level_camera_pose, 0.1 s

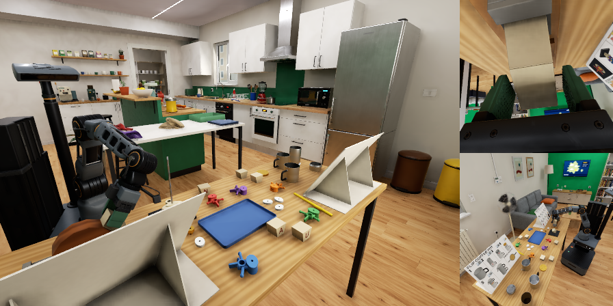R -360 389 556, -45 82 -37, 63 0 -78, 66. Base. Camera 1286, 0 32 95, 100 0 0
R410597389455582463563500422066 B500500500

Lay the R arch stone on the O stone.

R412593391
